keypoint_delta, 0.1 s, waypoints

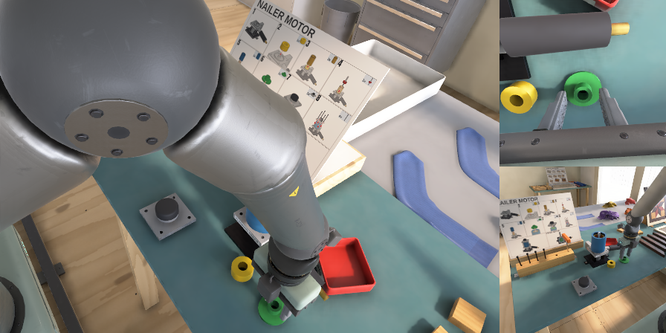R 105 617 276, 0 100 0, 62 0 -78, 44. Camera 1474, 7 71 70, 100 -9 0

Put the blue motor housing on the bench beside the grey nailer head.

R500478501501500500500500499
